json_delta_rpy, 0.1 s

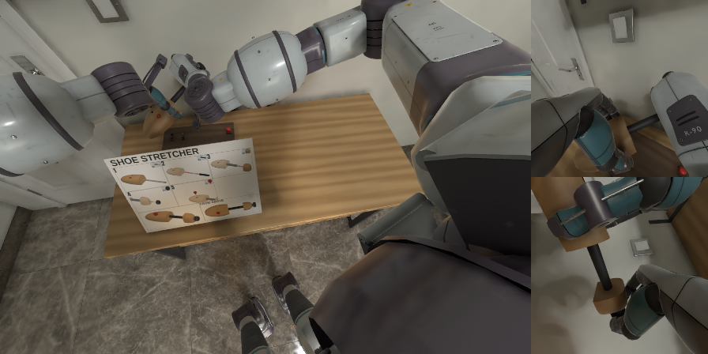R 790 -166 305, 67 -57 -48, 74 49 45, 14, tips 23 34 153, 24 82 155, 9 56 78. L 718 -11 269, 17 -36 -92, -91 -42 0, 73, tips 20 -10 153, 29 -102 155, 5 -105 155. Base. Camera 129 -32 748, 39 -23 -89, -51 -86 0

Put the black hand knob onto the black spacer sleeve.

{"right": {"position": {"x": 1.5, "y": -1.8, "z": -0.1}, "grip": 0.00, "thumb": {"thumb_x": -0.5, "thumb_y": -6.9, "thumb_z": 1.9}, "index": {"index_x": -1.0, "index_y": 7.1, "index_z": 2.0}}, "left": {"grip": 0.49}}
